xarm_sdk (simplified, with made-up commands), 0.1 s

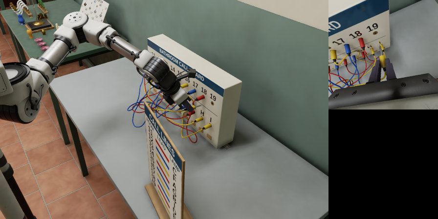R 765 -169 229, 53 -9 -84, -18 -98 -1, 14. Base. Camera 205 -852 885, 44 66 -60, 83 -56 -2
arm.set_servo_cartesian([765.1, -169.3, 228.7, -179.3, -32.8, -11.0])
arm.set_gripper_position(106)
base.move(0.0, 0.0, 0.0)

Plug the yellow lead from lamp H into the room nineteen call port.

arm.set_servo_cartesian([797.5, -176.8, 219.5, -179.3, -32.8, -3.0])
arm.set_gripper_position(0)
base.move(-0.1, 0.0, 0.0)
